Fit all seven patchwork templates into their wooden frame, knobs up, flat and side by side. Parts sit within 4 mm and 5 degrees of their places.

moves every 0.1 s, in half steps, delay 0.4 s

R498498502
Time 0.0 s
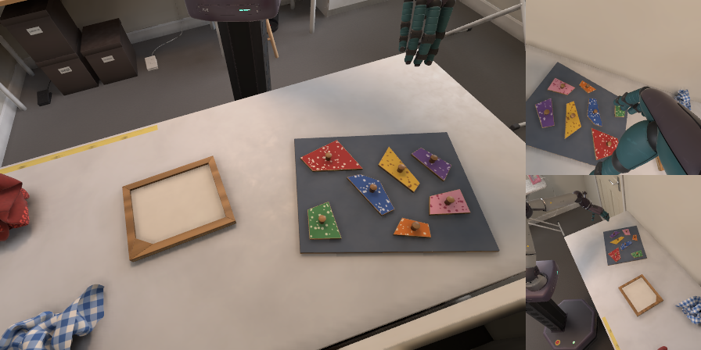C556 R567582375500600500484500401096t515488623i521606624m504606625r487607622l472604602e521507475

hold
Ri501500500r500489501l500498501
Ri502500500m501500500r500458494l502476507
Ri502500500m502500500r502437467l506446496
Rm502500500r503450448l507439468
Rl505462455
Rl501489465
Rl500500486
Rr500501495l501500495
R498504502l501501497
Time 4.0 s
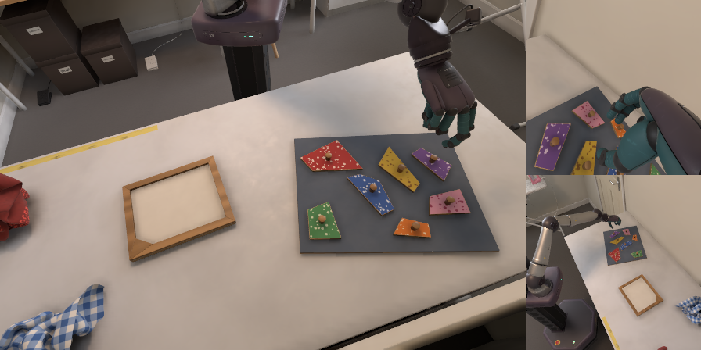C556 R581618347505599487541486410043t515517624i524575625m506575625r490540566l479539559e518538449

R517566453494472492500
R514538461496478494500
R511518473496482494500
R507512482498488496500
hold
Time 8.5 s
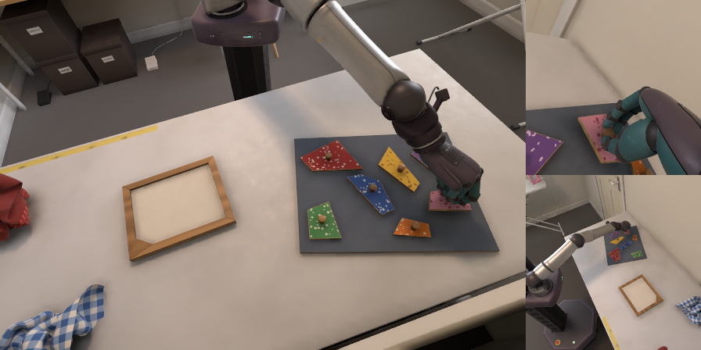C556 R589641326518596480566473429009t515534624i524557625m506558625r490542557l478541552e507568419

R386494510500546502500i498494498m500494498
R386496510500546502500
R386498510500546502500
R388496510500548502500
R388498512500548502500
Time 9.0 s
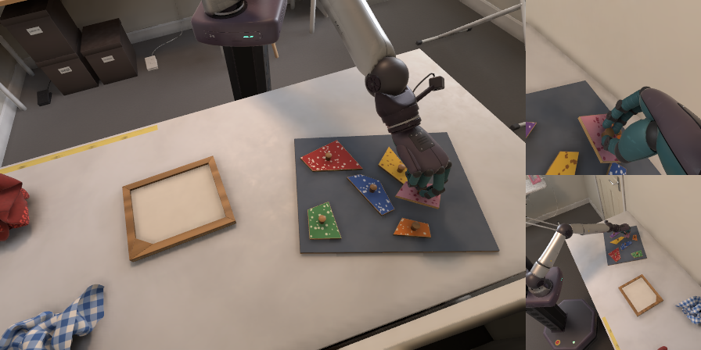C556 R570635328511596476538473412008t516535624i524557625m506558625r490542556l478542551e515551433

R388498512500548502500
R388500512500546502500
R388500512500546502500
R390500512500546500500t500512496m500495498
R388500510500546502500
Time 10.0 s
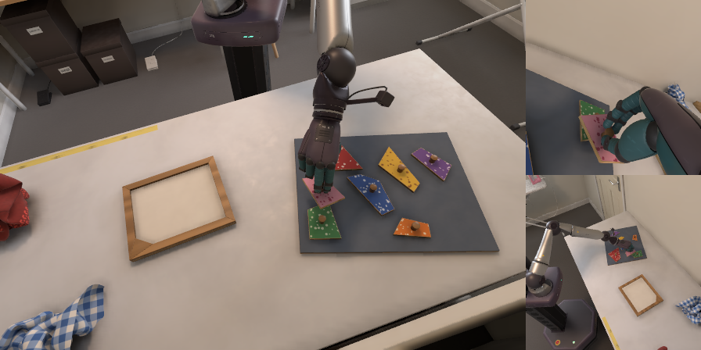C556 R519635332493596475470474408008t516535624i524557625m507558625r490543556l478542551e532555452

R388500510500546500500
R388498510500546500500
R388498510500546502500e488538461
R390496510500546500500e484538457
R388498510500546500500e475534449
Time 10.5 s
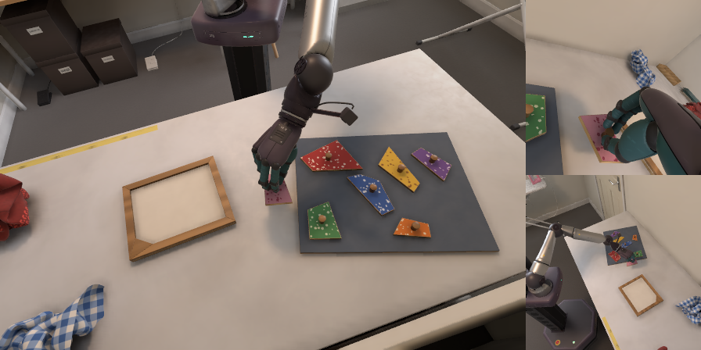C556 R494635334484596479439474425008t516535624i524557625m507558625r490543556l478542551e533562449

R388498510500546500500
R388498508500546500500
R388498510500546500500
R386498510500546500500
R386498510500546500500
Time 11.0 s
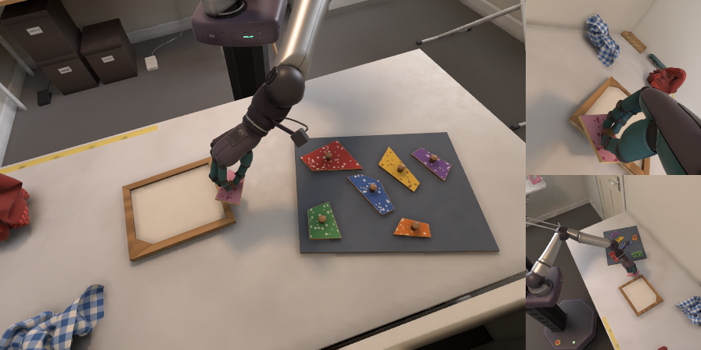C556 R469635336478597486416474452008t516535624i524557625m507558625r490543556l478542551e529569440

R386498508500546500500
R390500508500546500500
R398504508500546500500
R410510509500544500500
R426516508500540500500t499511496i499494498
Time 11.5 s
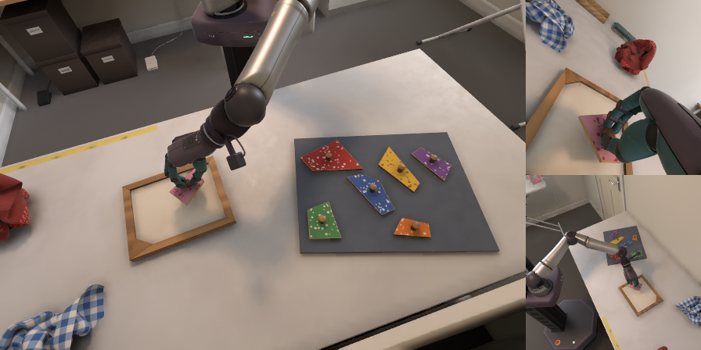C556 R443635338475597495405474485008t516535624i524557625m507558625r490543556l478542551e519574427

R440516505500536500500
R456520504500530500500
R468520504500524500500t500509498i499495499
R482520503500518500500t500507498i499496499m499496498
R492516502500512500500
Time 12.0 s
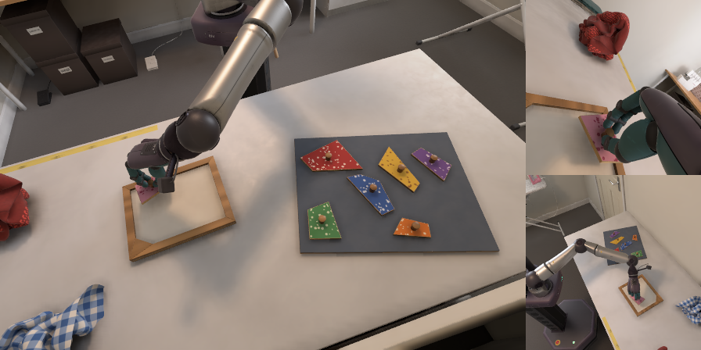C556 R421637340474597504405474518008t516535624i524557625m507558625r490543556l478542551e501579414

R498510502t501508498
hold
R498500502
hold
hold
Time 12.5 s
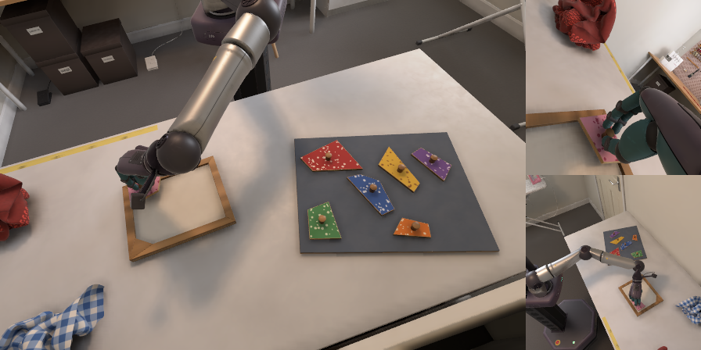C556 R415641340475596509410474536008t515534624i524557626m506558625r490543556l478542551e490584408

hold
hold
R498500502
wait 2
R500502500498498500500
R502506498496496500500
R502508498
R500510500
R498510502
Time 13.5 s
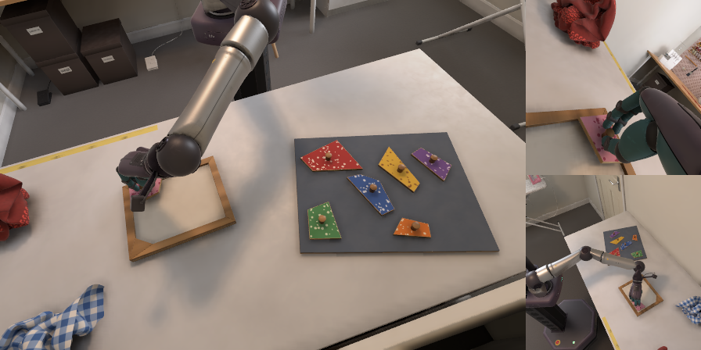C556 R415642340475596509411474536008t515534624i524557626m506558625r490543556l478542551e490585408

R496508502
R494504504
R492502504
R492500506
R494500504
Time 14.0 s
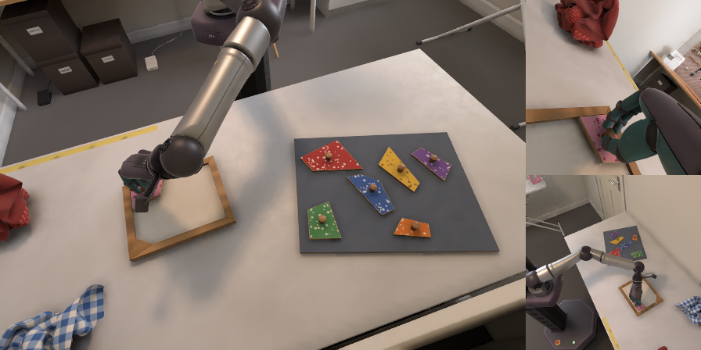C556 R415644340475597507410474535008t515534624i524557626m506558625r490543556l478542551e491586408

R496502504
R498502502
R498502502
hold
hold
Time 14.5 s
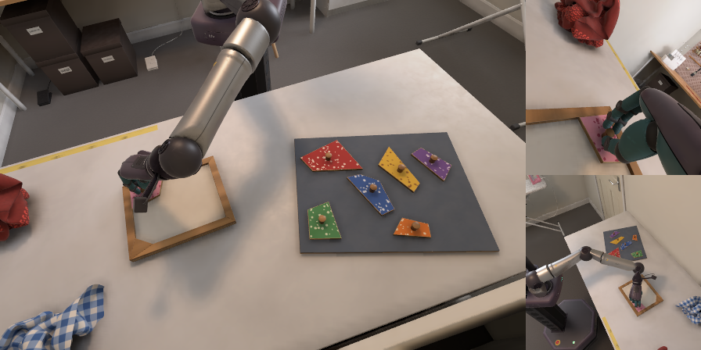C556 R414645340475597507410474535008t515534624i524557626m506558625r490543556l478542551e491586408

R498498502t500504499i500498499m500498499
R498496502t500499500i500501500m500500501
Rt500498500i500502500m500502500e498504498
Rt500496500i500504500m500504500
Rt500495500i500508500m500507499r500499502l500499501
Ri500506500r500497503l501498505
Rt500499500m500503500r500498506l500499503
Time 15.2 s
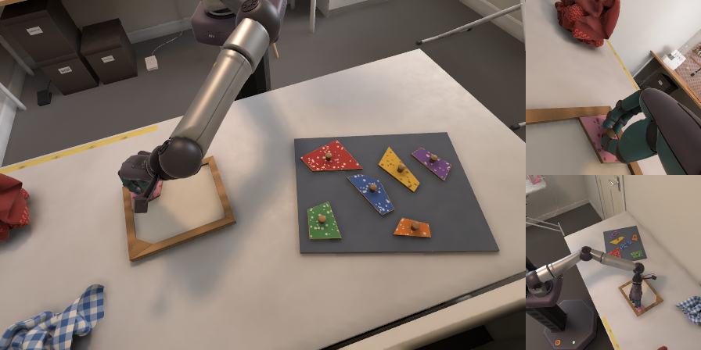C556 R414646340475597507410474535010t515533625i524558626m506558626r490543556l478542551e490586408

R498496502t500496500i500505500m500505500r500499504l501498505
R498488504500496500500t500491500i500510500m501510500l501499504
R498476504500490500500t500491500r500500502
R500464504500482500500r500500502
R504456502500474500500r500500502l500500502
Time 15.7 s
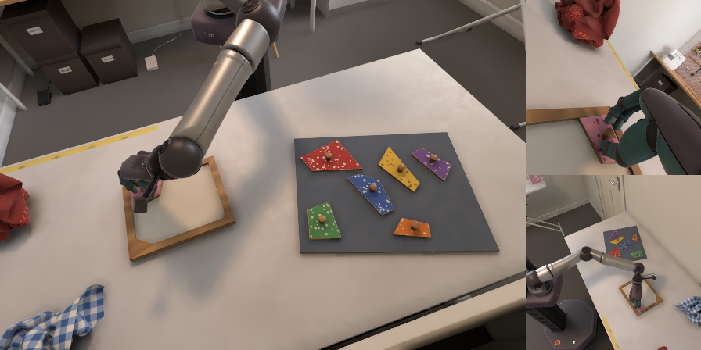C556 R414645340475597507410474535022t515528625i524565625m506565625r490540561l478541555e491586408

R518458499500466500500r500500502
R542464496500458500500r500500502e566468536
R574478490500454500500e577472548
R601490486500454500500r500500501e579482552
R617496482500454500500
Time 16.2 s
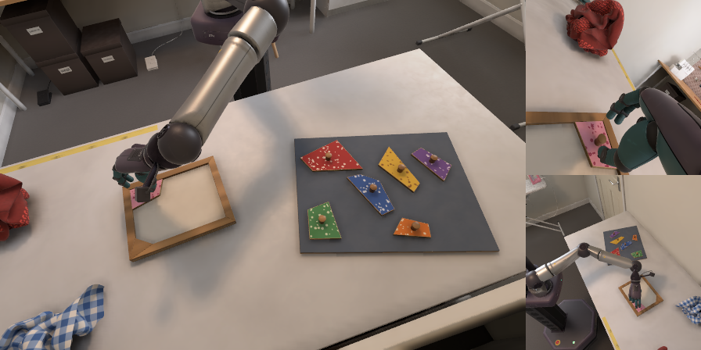C556 R415639340474597504406474524041t515519625i524575626m507575625r490540564l479539559e495582410

R621500481500454500500
R619498481500452500500
R619500481500452500500
R621498481500452500500
R621498481500454500500
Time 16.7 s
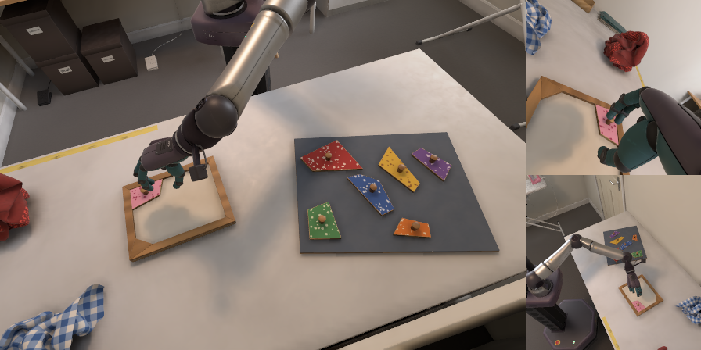C556 R434636336475597495404474489041t515519625i524575626m507575625r490540566l479539560e512575421

R621498481500454500500
R619500481500454500500
R621498481500452500500
R619498481500452500500e520484533
R621498481500452500500e516486527
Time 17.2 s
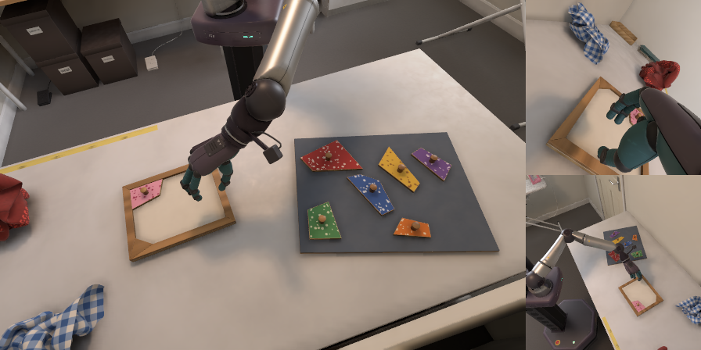C556 R462636331478597487415474455041t515519625i524575626m507575625r490540566l479539560e524570433

R619498481500454498500e509484520
R619498481500454498500
R619498481500454500500
R619498481500452500500
R621498479500452500500
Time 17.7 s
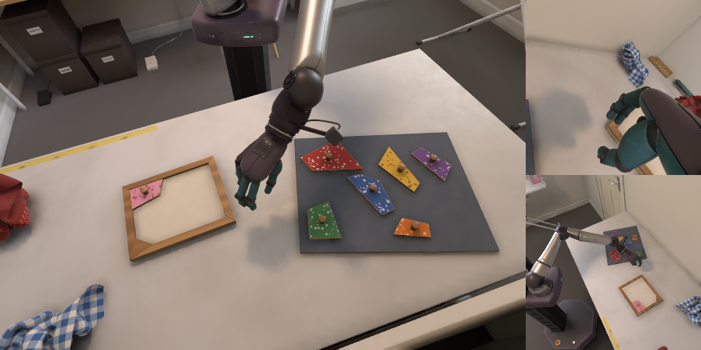C556 R490636326483597480437474427041t515519625i524575626m507575625r490540566l479539560e529566441

R619498479500452498500
R619498479500454498500
R619496479500454498500
R617496480500452500500
R619498479500452500500
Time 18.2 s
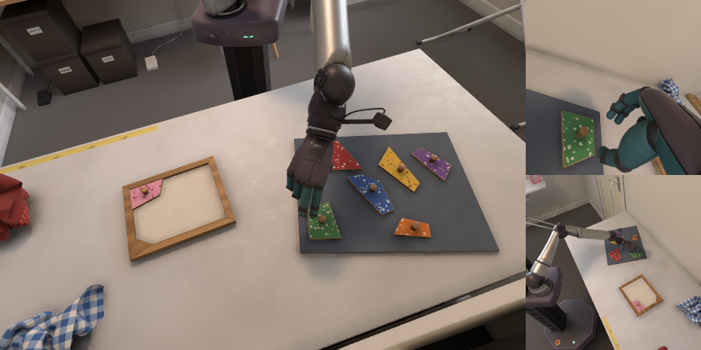C556 R518636321491597476468475409041t515519625i524575626m507575625r490540566l479539560e529562443

R617498480498454498500
R607498482498458498500
R591498485500462498500
R573502488500468498500
R557508489500476498500
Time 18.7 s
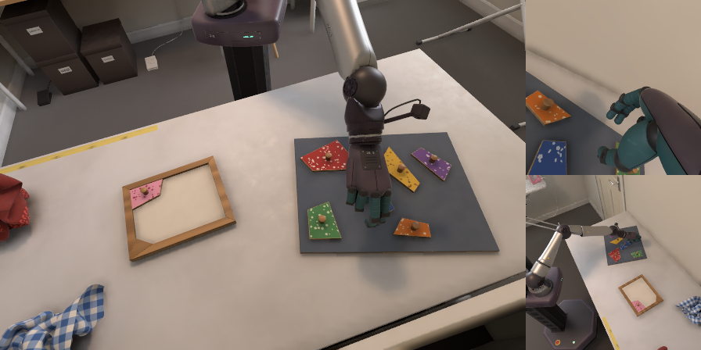C556 R546636316500597475504475403041t515519625i524575626m507575625r490540566l479539560e523560437

R544512492500482500500
R530512496500488500500
R516506499
R506502502500496498500
hold
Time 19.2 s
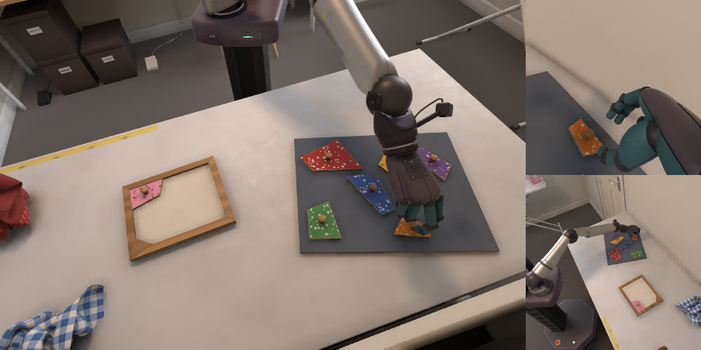C556 R565637312507597476528475407041t515519625i524575626m507575625r490540566l479539560e517566427

hold
hold
hold
hold
hold
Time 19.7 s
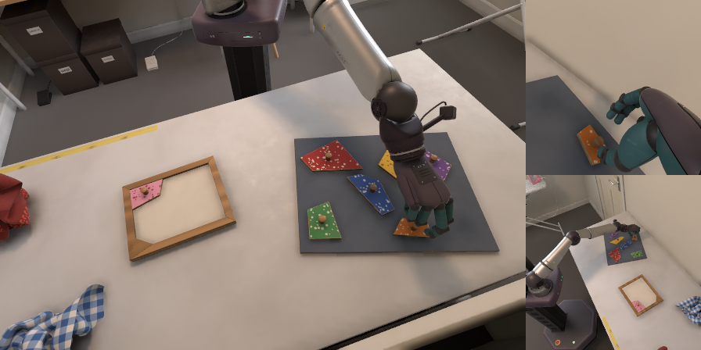C556 R569638311508597476532475409041t515519625i524575626m507575625r490540566l479539560e515570425

R496496504
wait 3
R498504502t500506500i500494500m500495500
R500512502498500500500
R500522502t500505500i500494500
R500526502t500505500i500494500m500495500
R498526502t500505500i500494500
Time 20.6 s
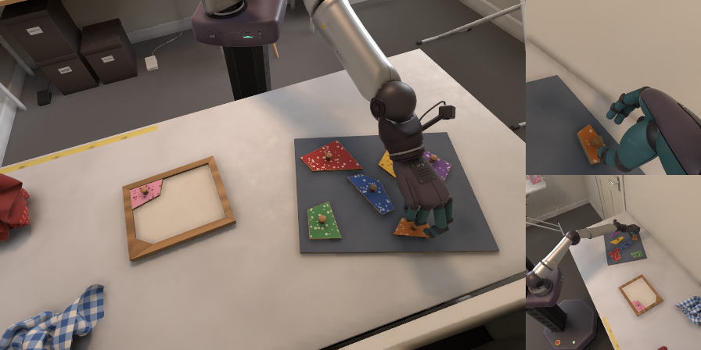C556 R568638312508597476532475409041t515519625i524575626m507575625r490540566l479539560e515569425

R498520502t500505500i500494500m500495500
R498514502t500505500i500494500m500495500
R498510502t500505500i500494500m500495500
Rt500505500i500494500m500495500
Rt500505500i500494500m500495500
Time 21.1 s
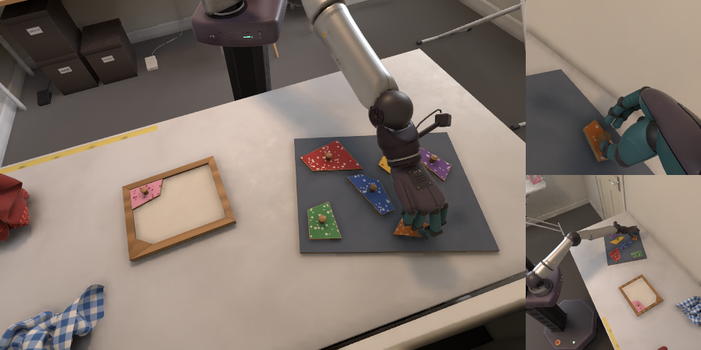C556 R569644311508597476532474409023t515528625i524564626m507567625r490540566l479539560e516573424

Rt500505500i500493500m500495500
Rt500503499i499498499m500499500
Rt501508497i498497498m499498498r500500499l500500499
Rt501512495i498496497m499496497r500500497l501500497
Rt501512496m499495497
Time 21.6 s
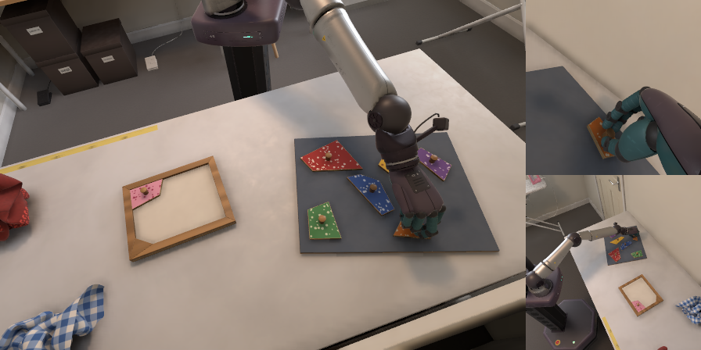C556 R569646311508597475532474409010t515533625i525556626m507560626r490540566l479539560e516575424

Rt501510497i499495498r500500497l501501497
Rm500494498r500500497l501500497
hold
R498488502500498500500r500500497l500500498
R496478504500496500500
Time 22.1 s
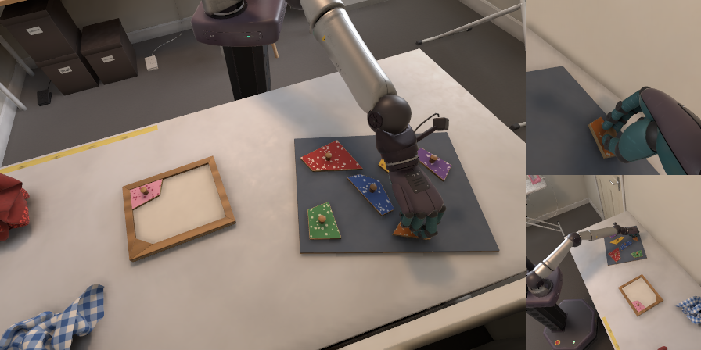C556 R569646311508597475532474409007t515536624i524555625m506560625r490540563l479539557e516575424

R484466505500494500500t500510497r500501497l500500498
R468460510500492498500
R449458513500488498500l500501498
R431462520500486500500
R405474527500484500500r499501499
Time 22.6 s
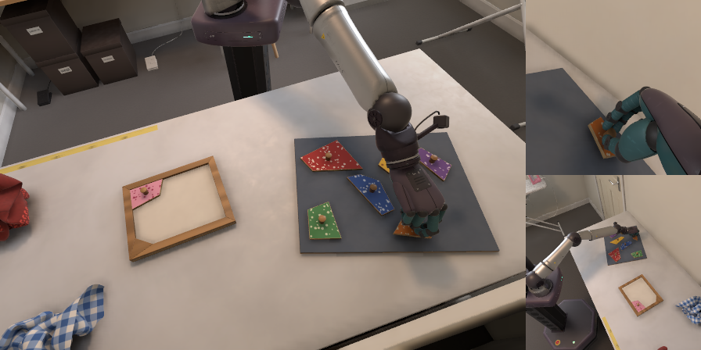C556 R569644311509597476534474409007t515536624i524555625m506560625r490540559l479540554e515573424

R390484532500484500500
R380490537500482500500r500501499l500501499
R378494537500482500500
R376496537500482498500
R374496535500484498500r499502499
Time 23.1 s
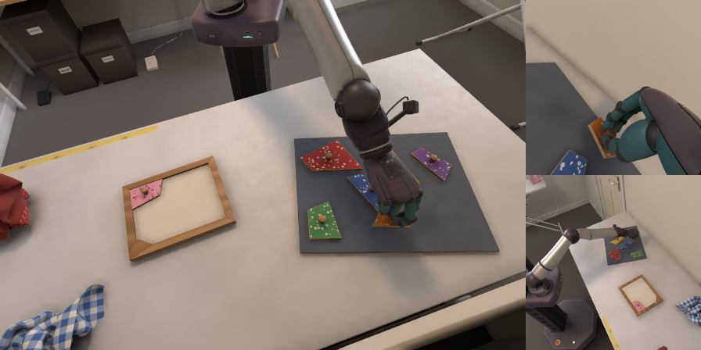C556 R554637315511596476542474413007t515536624i524555625m506560625r490541557l478541552e503555422

R374496535500484498500
R374496535502484500500
R374498535502482500500
R372498533502482498500
R372500533500484498500
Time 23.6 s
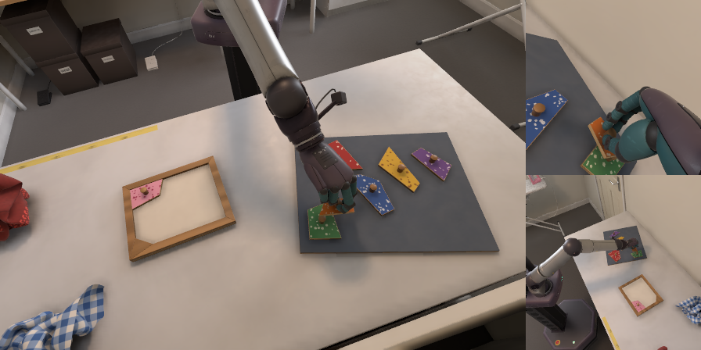C556 R526636323514596477553473420007t515536624i524555625m506560625r490543556l478542551e467542416

R370500533500484498500
R372500535500484498500
R372500533502484498500e383542554
R374500535502484500500e397542558
R376500535502484500500e407542559
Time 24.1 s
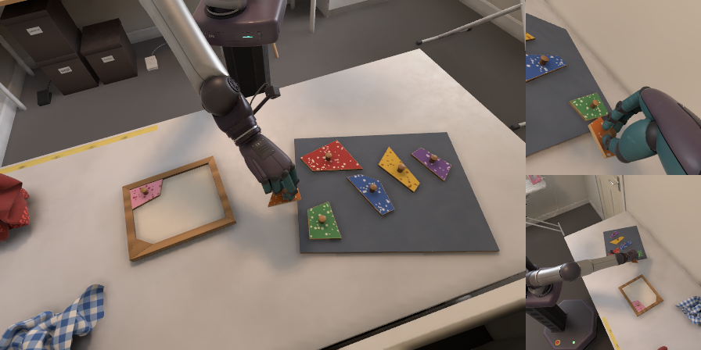C556 R498635330517596479563473427007t515536624i524555625m506560625r489543555l478542551e430546420

R374500535500484500500e415544561
R374498533500484498500e425542560
R374500533500482498500t499509497m500494497
R378500533500482498500
R390506532500484500500
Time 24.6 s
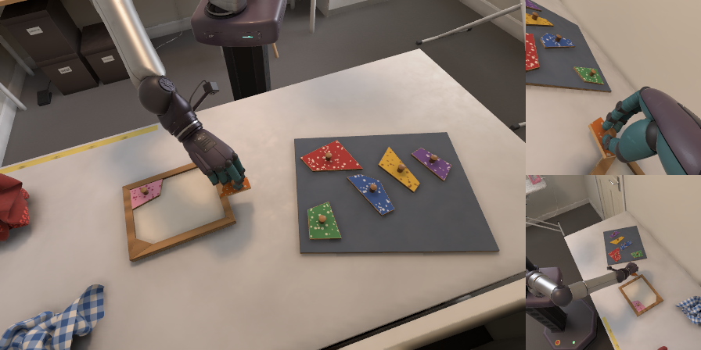C556 R470635338520596481572473436007t515536624i524555625m506560625r489543555l478542551e404555433

R403512527502484500500
R421516522502486500500
R435518518500488500500
R453520515500490500500
R468520510500492500500
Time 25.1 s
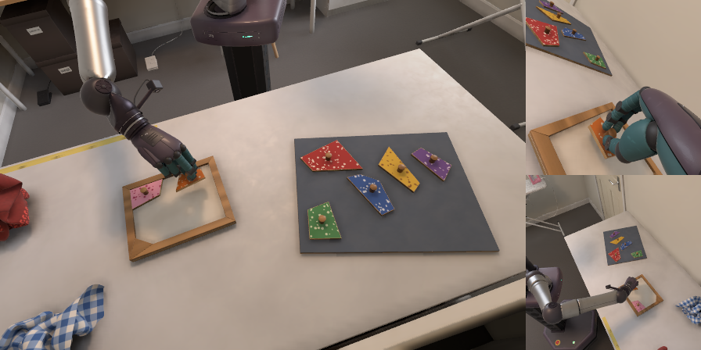C556 R443636345523596484579472446007t514535624i524554625m506560625r489543555l478542551e389564446

R482520505500494500500
R494516502500494502500
R500510502
hold
hold
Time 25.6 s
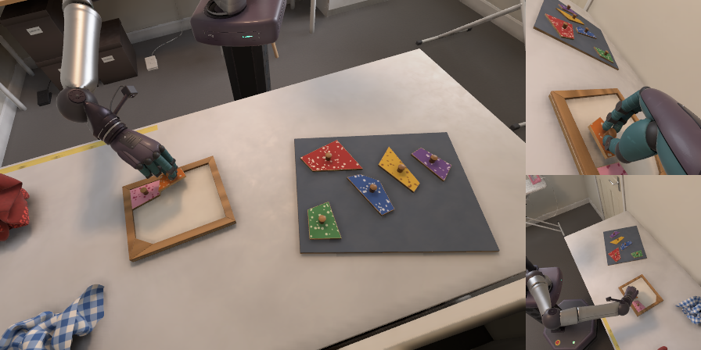C556 R430641349525596486583472453007t514535624i524554625m506560625r489543555l478542551e385571449

hold
hold
Rt501510497i499497499
R504500502
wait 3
R502500502502508500500
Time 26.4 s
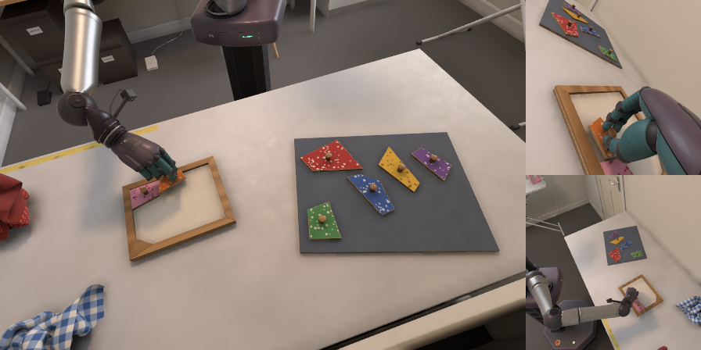C556 R430643349524596486585472455007t514535624i523554625m506560625r489543555l478542551e385572448

R502502502504512500500
R502506504502512500500
R502508504
R500510502500502500500
R500508502
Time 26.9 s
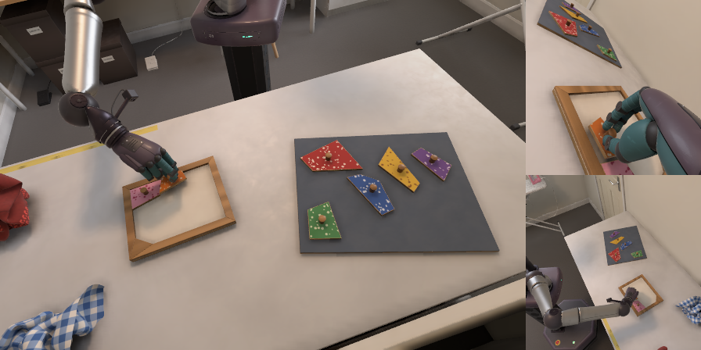C556 R431643349524596487584473452007t514535624i523555625m506560625r489543555l478542551e385572448

R498506502
R496502504
R496500504
R498500504
R500502502
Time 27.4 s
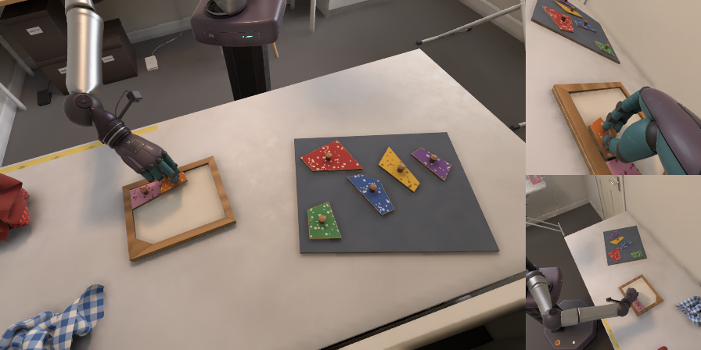C556 R430645349524596487582473449007t514535624i523555625m506560625r489543555l478542551e385572449

R502502502
R502502502
hold
hold
hold
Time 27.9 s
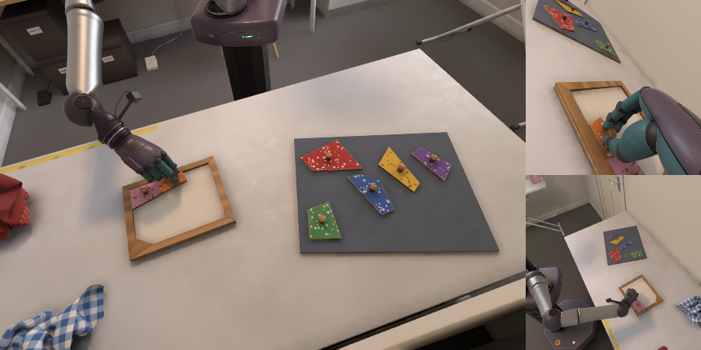C556 R430646349523596487582473449007t514535624i523555625m506560625r489543555l478542551e385572449

R502496502t501505499i500498500m500497499
R502494502t499500500i500499500m500499500
Rt500498500i500502500m500502500
R500496500t500496500i500505500m500504500
Rt500496500i500505500m500505500
Ri500504500
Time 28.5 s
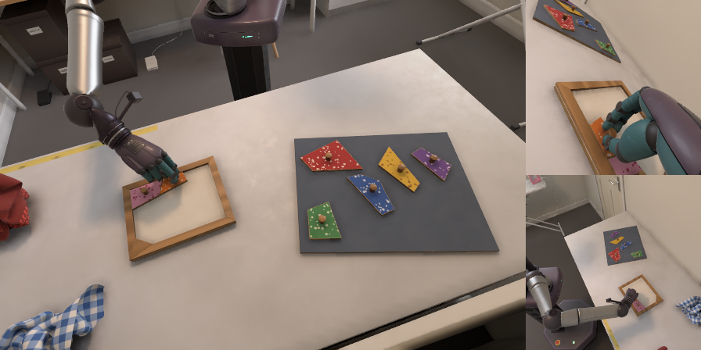C556 R430646349523596487582473449008t514535624i524555626m506560625r489543555l478542551e385572449

Rt500498500i500505500m500501500r500499502l500499501
Rt501495500i500508500m500503500r500498506l501498505
R500488502500498502500t501489500i500514500m500509500r500498504l500499504
R500476502m500509500r500499507l501499506
R502464502500494502500t501491500r500499505
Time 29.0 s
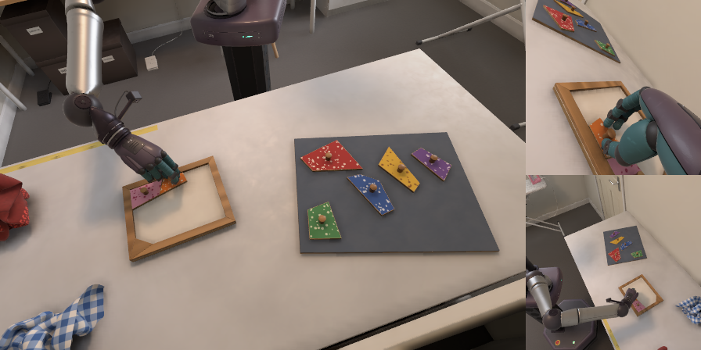C556 R430645349523596487582473449018t514530624i524560625m506565625r489543556l478542551e385572449

R506458502500492500500t500497500r500499505l501499503
R522460499502490502500r500500502
R544466496502488502500l500500501
R578478492502486502500
R604488490500486502500
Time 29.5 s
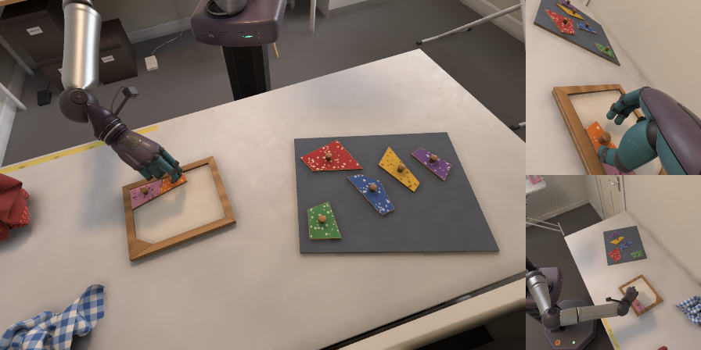C556 R430641349523597487583474451041t515519624i524575625m506574625r490540564l479539558e385570449

R619496487500486504500
R623498487500486504500
R625500487500486502500
R626498489500488502500
R624498489500488502500
